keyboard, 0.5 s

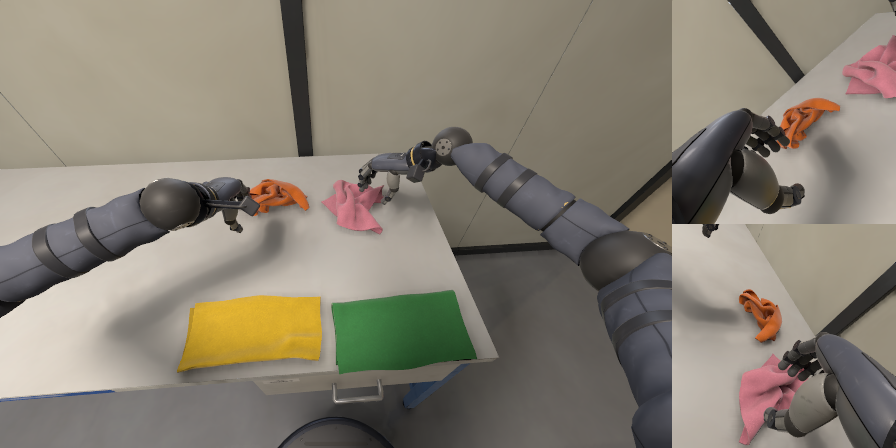R 97 461 523, -19 98 4, -78 -18 61, 49, tips 15 15 125, 21 79 126, 4 79 125, -13 80 121, -27 81 110. L -210 434 419, 1 98 21, -5 21 -98, 50, tips 15 -15 124, 21 -79 125, 4 -80 125, -13 -79 122, -28 -81 110. Base. Head 0 48. Camera 1422, 0 74 67, 100 0 0

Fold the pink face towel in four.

R> d13 f36 w18 i2 q9 l3 z6 thumb 1 -4 0 index 0 3 0 middle 0 4 0 ring 0 3 0 little 0 3 0
